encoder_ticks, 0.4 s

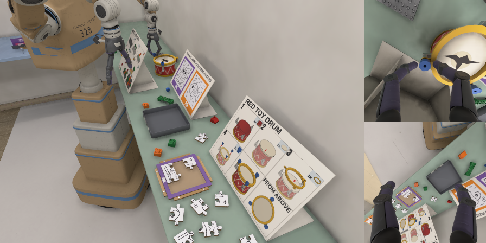R joints 137 39 -123 119 -72 30 86, 338 -286 338, 0 0 -100, 21 98 0, 126, tips 0 -74 146, 0 74 147. L joints 96 74 -119 118 -68 -9 -72, 266 437 119, 0 0 -100, 92 -39 0, 32, tips 0 25 146, 0 -24 146. Torso joints 589. Base. Camera 729 -1078 765, -14 77 -63, 99 16 -2
3612,2486,650,3400,1226,2394,3032,126,0,-74,146,0,74,147,3139,2894,695,3387,1271,1943,1231,32,0,25,146,0,-24,146,589,0,0,2048

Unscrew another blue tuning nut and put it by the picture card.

3611,2486,650,3400,1226,2393,3032,126,0,-74,146,0,74,147,3157,2891,667,3389,1284,1940,620,32,0,24,146,0,-24,146,589,0,0,2048
